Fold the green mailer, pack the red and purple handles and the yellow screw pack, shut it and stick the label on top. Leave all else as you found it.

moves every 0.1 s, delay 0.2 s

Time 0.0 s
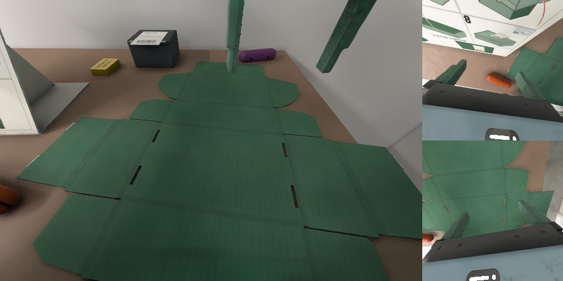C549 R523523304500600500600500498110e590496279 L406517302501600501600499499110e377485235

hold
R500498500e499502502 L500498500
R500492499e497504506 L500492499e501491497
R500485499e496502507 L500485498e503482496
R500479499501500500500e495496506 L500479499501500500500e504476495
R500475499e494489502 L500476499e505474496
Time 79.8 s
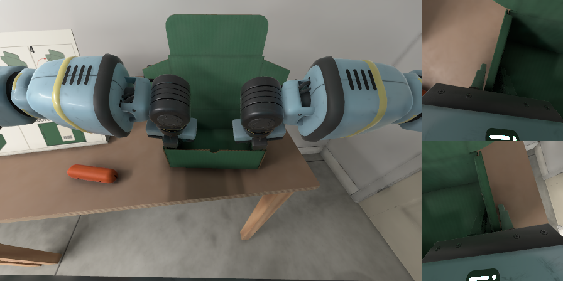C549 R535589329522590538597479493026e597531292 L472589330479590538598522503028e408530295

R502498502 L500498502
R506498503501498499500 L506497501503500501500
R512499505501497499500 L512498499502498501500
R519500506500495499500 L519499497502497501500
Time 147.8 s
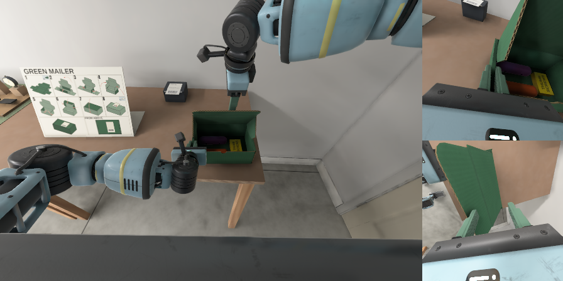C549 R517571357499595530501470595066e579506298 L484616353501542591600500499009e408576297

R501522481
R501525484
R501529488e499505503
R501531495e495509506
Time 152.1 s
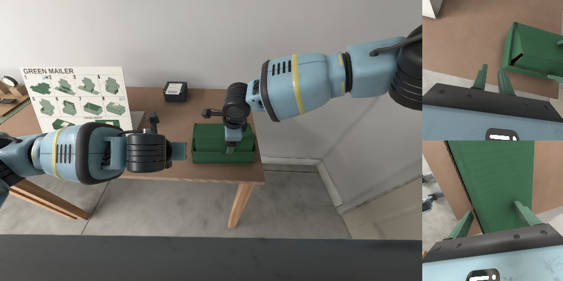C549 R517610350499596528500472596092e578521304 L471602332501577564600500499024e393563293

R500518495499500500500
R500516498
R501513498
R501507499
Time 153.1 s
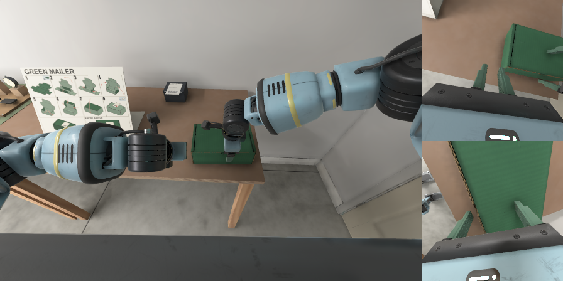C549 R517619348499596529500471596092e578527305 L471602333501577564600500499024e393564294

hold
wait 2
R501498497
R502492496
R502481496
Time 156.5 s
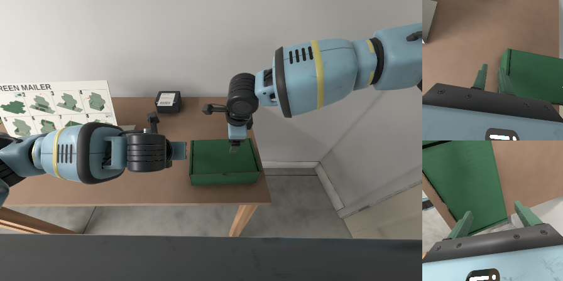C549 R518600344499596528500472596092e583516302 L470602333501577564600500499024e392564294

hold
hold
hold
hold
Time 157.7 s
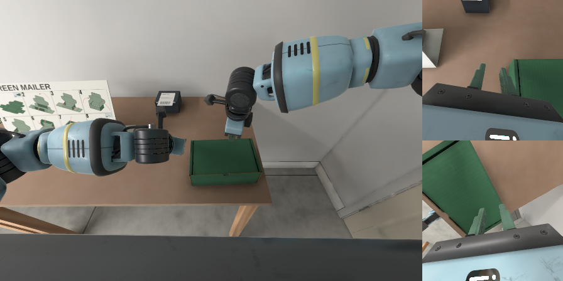C549 R519599347501597525525475594030e582517301 L466603344494571570597522486032e393561294

R502497509499518503500e494499501 L489503528505510515500
R502497508499519503500e493498501 L489504528505510515500
R501496508498518503500e495500501 L490502528506510515500
R502497509498518504500e498502501 L489503528506510515500
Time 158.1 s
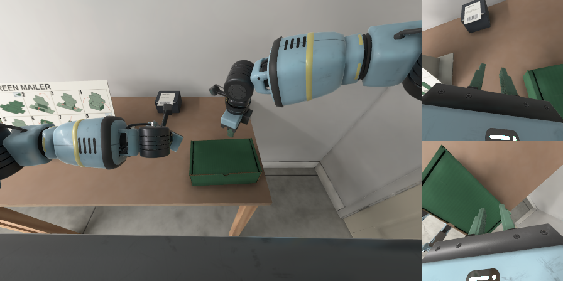C549 R520598351503597522551479584030e580517302 L461605356489563577586544475032e393558295

R502497509499518504500e497501501 L489503528505510515500
R502497509499518503500 L489503528505510515500
R501497508498518503500 L490503528506510515500
R502497508498518503500 L489504528506510515500
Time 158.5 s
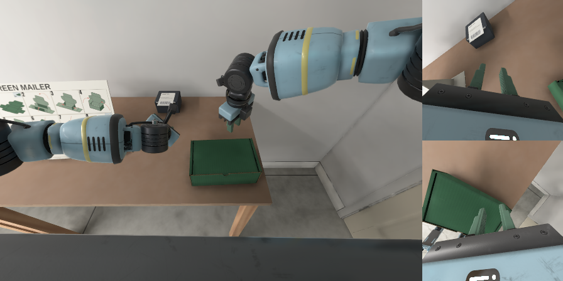C549 R521597355504598519572485567030e579517302 L457606369488554583569565468032e393556296

R502497508498518504500 L489503528505510515500e503495503
R502497509498518504500 L489503527505510515500e504495503
R502497509498518503500 L489503527506510515500e504498503
R502496509499518503500 L489504528506510515500e505500503
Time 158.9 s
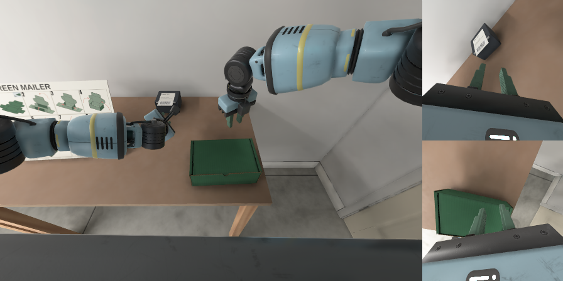C549 R522595358503599515589491546030e577519303 L452607381489544589548581465032e395554297

R501497508499518503500 L489504528505510515500
R502496508498518503500 L489502528505510515500
R502497508498517503500 L490503526505510515500
R502498508499516503500e495500501 L491503524505509514500
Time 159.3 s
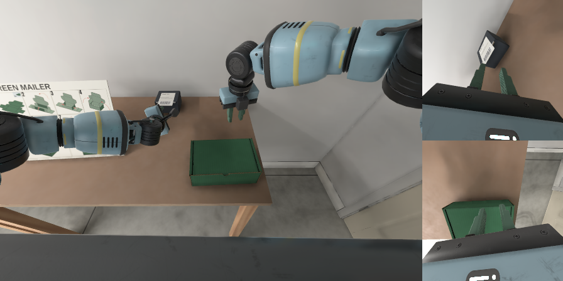C549 R523594362502599512598496520030e576520304 L447608393494535594522592467032e397554298

R501498506499512503500 L492502519504507510500
R501498504499508502500 L494502512503504507500
L498502505501502503500
R500500500500501500500 L500500502500501501500
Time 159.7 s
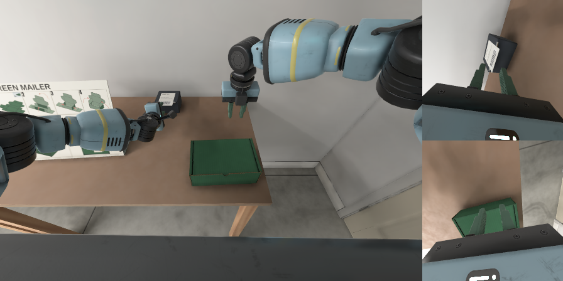C549 R523593365499600509600501499030e574520304 L444609403499528596502596472032e399555299

hold
hold
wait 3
L501500499
hold
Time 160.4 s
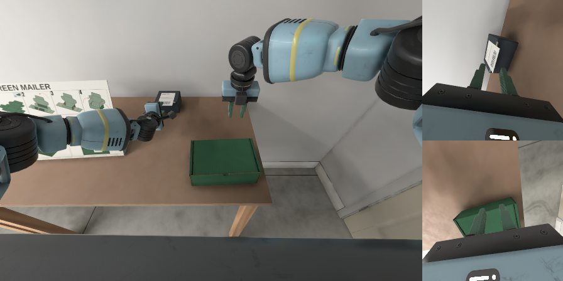C549 R523593365500600509600501497030e574521304 L443609403500527596499596473032e400556299

R501499500
hold
R500500500
L500501503501500500500
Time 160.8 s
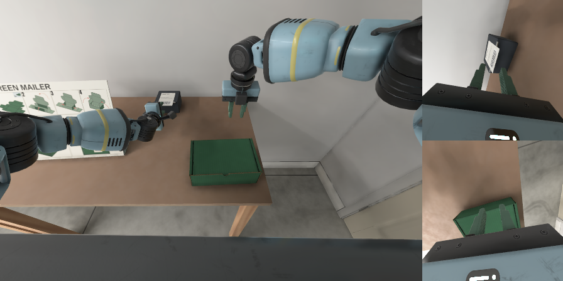C549 R524592365500600509600501497030e574521304 L444609403500527596500596473032e400556299

L500504508503500500500
R500500500 L500508514504500500500
L499509519505500500500e518514505
L500507521504500499500
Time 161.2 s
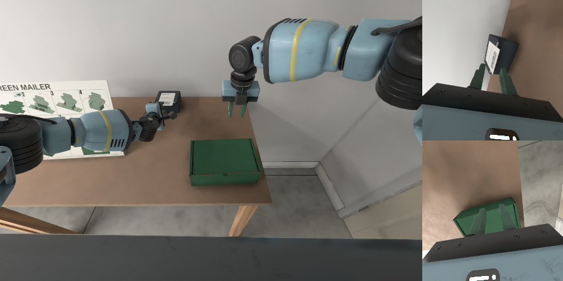C549 R524593365500600509600501497030e574521304 L444611406500525597500597475032e401557300

L500506520
L500505517
L499503515
L499502511
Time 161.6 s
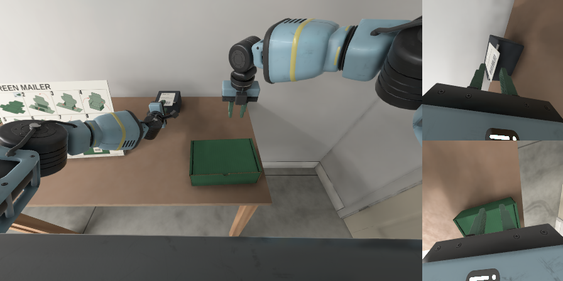C549 R524593365500600509600501497030e574521304 L443614414500521598500598479032e409563302

hold
hold
hold
hold
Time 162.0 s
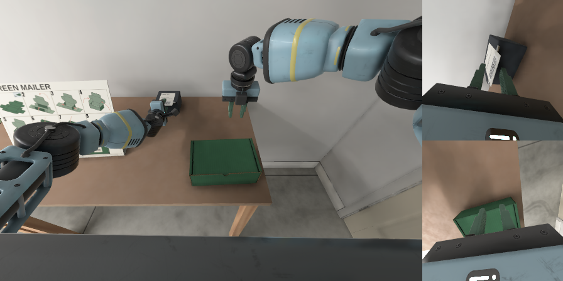C549 R524593365500600509600501497030e574521304 L443614418500521598500598479032e414566303

L500500500500500500468
hold
hold
hold
hold
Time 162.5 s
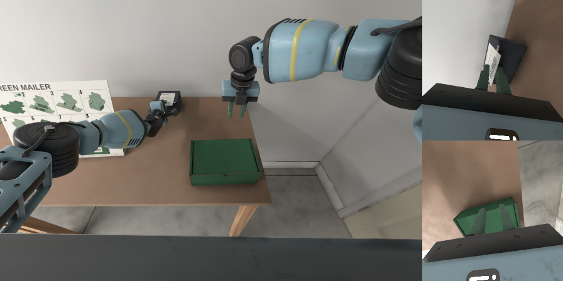C549 R524593365500600509600501497030e574521304 L443614418500521598500598479008e414566303

hold
L500498500
L501490499
L501480498
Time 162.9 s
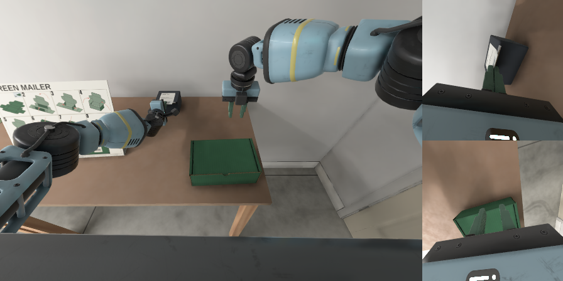C549 R524593365500600509600501497030e574521304 L443614418500520598500598480000e414566303

L502472497
L505468496e490475502
L512470495e495475502
L516477495e499481502
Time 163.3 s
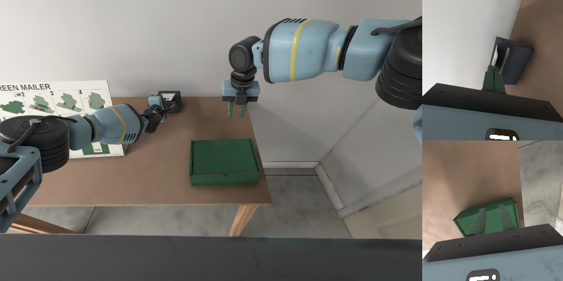C549 R524593365500600509600501497030e574521304 L444606417500521598500598479000e410560303

L517483496
L513492496
hold
L501499500
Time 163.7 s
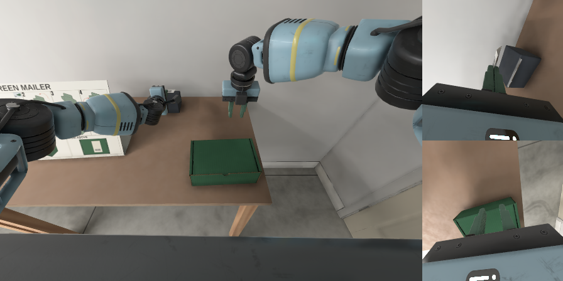C549 R524593365500600509600501497030e574521304 L449596415500521598500598479000e409552304

hold
hold
B496498502
B485494506
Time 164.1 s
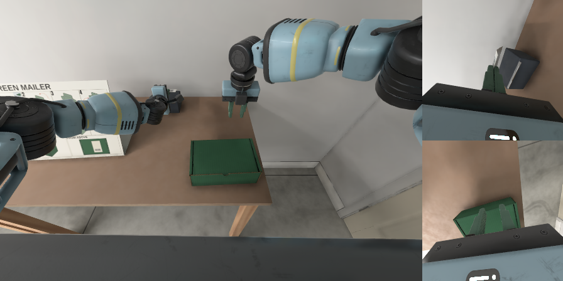C549 R524593365500600509600501497030e574521304 L451595415500521598500598479000e409551304

B470487512
B458482517
B452479520
B454480519
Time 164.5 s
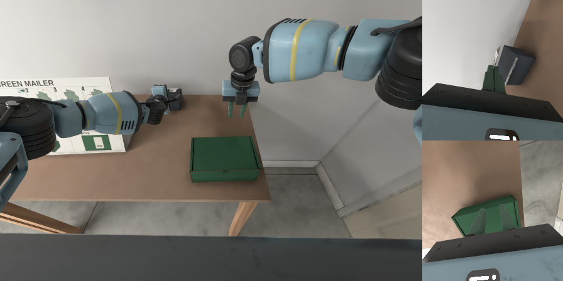C549 R524593365500600508600500497030e574521302 L451596414500521598501598479000e410551302

B462483516
B475489510
hold
hold
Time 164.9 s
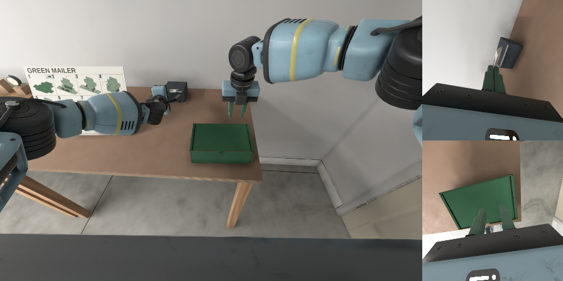C549 R523592365499600509600501497030e573521305 L451595415500520598500598480000e409551305

hold
hold
hold
hold
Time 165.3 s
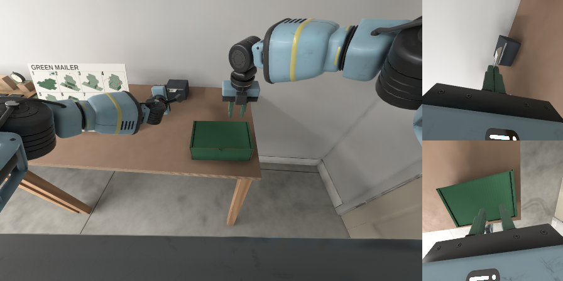C549 R524593365500600509600501497030e574521304 L451596414500521598500598479000e410551304

hold
hold
hold
hold
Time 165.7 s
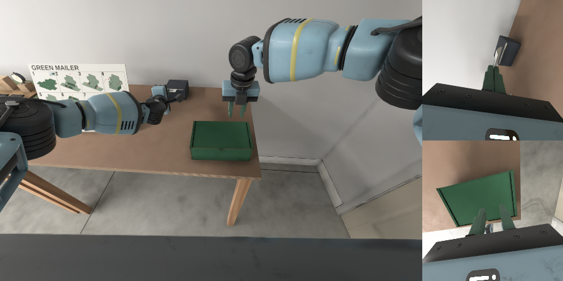C549 R523592365500600509600501497030e574521305 L451595415500521598500598479000e409551304

R499500502 L506500494
R497500505 L514501488
R495500508 L524502480
R493500510 L533501472
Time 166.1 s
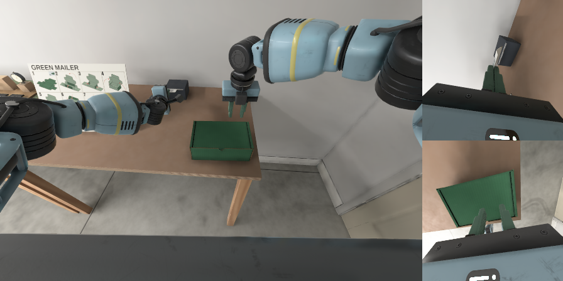C549 R523593366500600509600501497030e573521305 L452595414500521598500598479000e409551304

R491500513 L539502467500501500500e507497503
R490500515 L540502465e511498504
R491500514 L540502465e514501504
R492499513 L541503466e517503505
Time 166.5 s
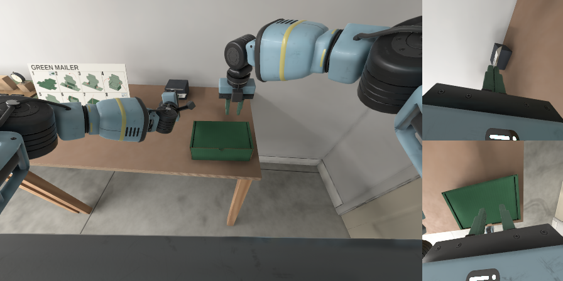C549 R520593370499600509600501497030e568524306 L465596402501521598500598479000e411551305

R495500509 L541504466e520505505
R497500506 L541503465e522506505
R498499503 L542500465500501500500e525505504
L541503465e528507504
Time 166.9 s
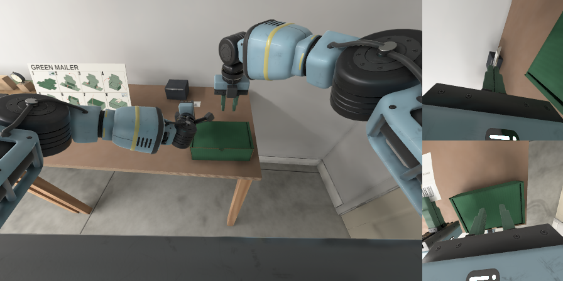C549 R517593375500600508600501497030e560528307 L482598387501521598500598479000e418552307

L540502466e530508503
L541504464e533510502
L539502467e533509500
L536502469e532508499
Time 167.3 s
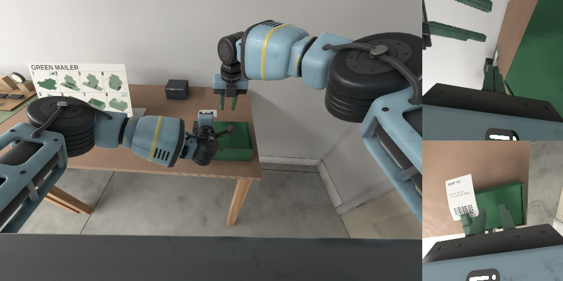C549 R517593376500600509600501497030e559529307 L500598372502521598500598479000e429555308

L527502476
L518502485500501501500
L509500494
L503500498
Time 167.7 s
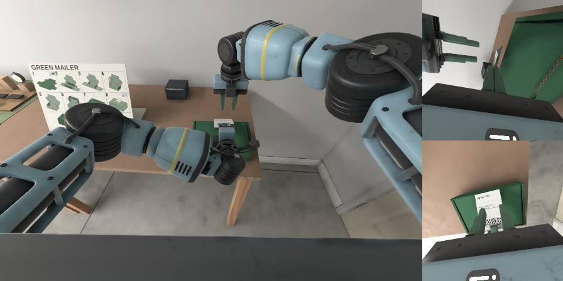C549 R517593376500600509600501497030e559529307 L515599359502521598500598479000e442558308

hold
hold
R500505500 L499505499
R500511499 L499511497
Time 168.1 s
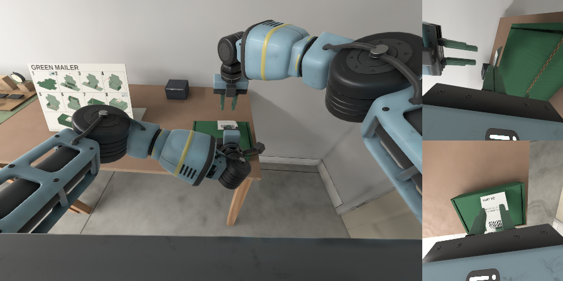C549 R517592376500600509600501497030e559529307 L517599357502521598499598479000e444559308

R500519498 L499516495
R500525497 L499517495501501500500
R500529496 L499517495
R500528497501500500500 L499514496
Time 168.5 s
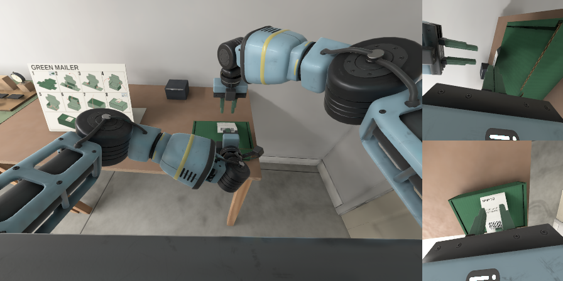C549 R517597375500600509600501497030e559531307 L517603356502521598499598479000e445561307

R500521498e500507501 L500512496
R500515498e499504500 L500510496
R500512499e498504501 L500506497
R500513499 L500503499
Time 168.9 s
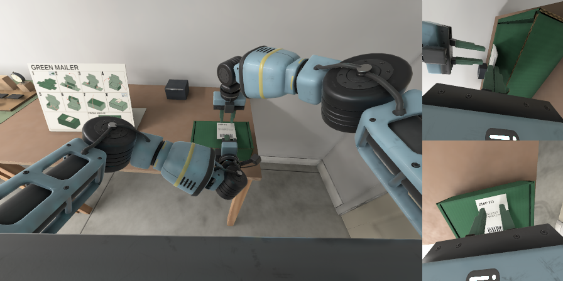C549 R517608374500600510600500497030e560536308 L517610354503520598499598480000e445566306

R500514500
R500514501
R500514500
R500517500
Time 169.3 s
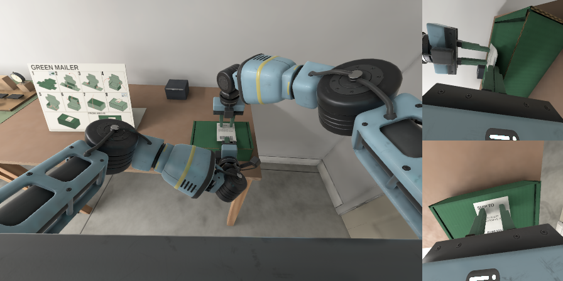C549 R517614374500600510600501497030e560538308 L517611354503520598499598480000e445567306

R500517500
hold
hold
hold
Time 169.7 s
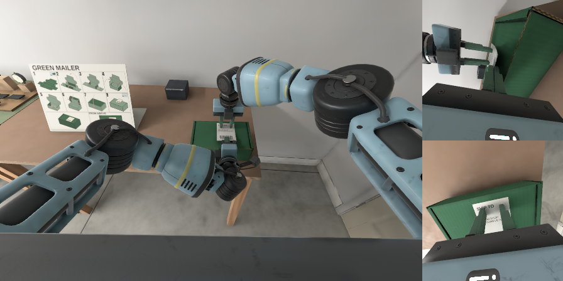C549 R517615375500599510600501497030e559540309 L517612355503520598499598480000e445567307

L501496500499500499513
L500494500e500493502
L500495500
L501499498
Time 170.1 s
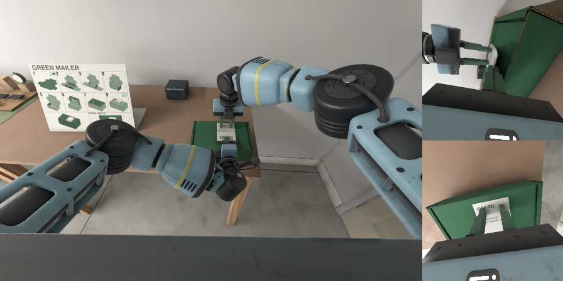C549 R517615375500600510600500497030e559540309 L517611354503520598499598480001e445567307

L500498494
L500497489
L499496485
R500516500 L498495482500500500540
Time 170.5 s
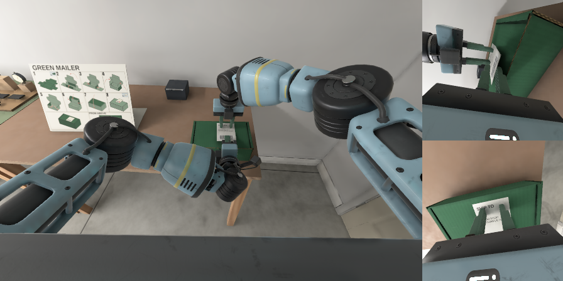C549 R517615375500599510600500497030e559540309 L517610353504521598500598479013e445565307

R500509500 L495491480499500500540
R500502498 L490489481498500500539
R499496490 L473491489494500501500e475487504
R499493479 L456493498491499501500e456481504
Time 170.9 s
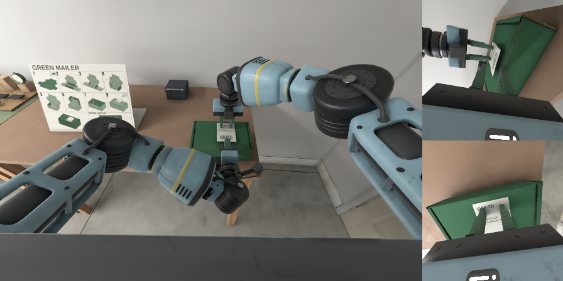C549 R517615374500600510600500497030e559539309 L516608344504521598499598479035e444565307

R499497476 L447494502489499500500e444479500
R500508479 L447497503488500500500e441481495
R500516489 L448498505487500500500e441480490
R500517497 L449498505487500500500e442480485
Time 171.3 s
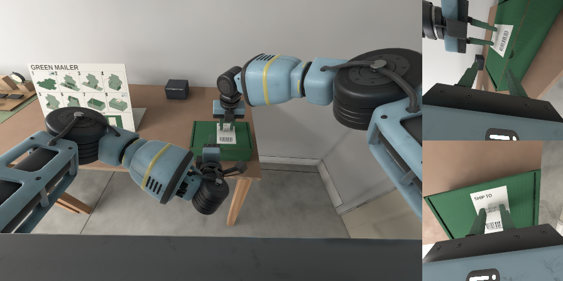C549 R516613367500599510600501497030e566533308 L499604341503533594499594467060e428559308

R500516500 L450497504488500501500e445480481
R500515500 L454499503489500501500e451483479
R500508500 L465499504492500500500e464487482
R500501498 L478500504495500500500
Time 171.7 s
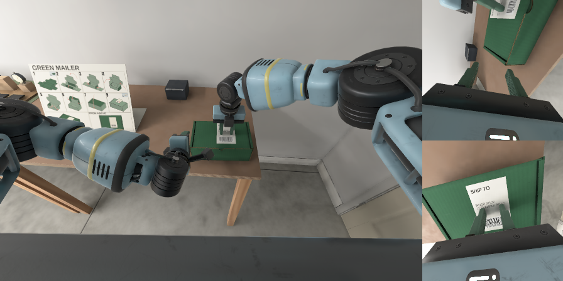C549 R516615365500599511600501497030e567533308 L477603343503549587498587451060e403550302

R500495489 L489499503497500500500
R499492479e509482496
R500497477
R500508480
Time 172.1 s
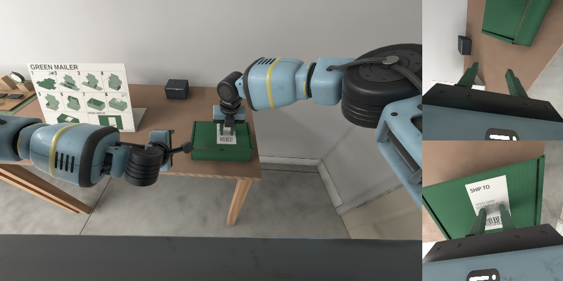C549 R516614362500600509600500497030e568531307 L466602343503557582498582443060e391546295

R500517489
R499516497
R499515499 L500502500
hold
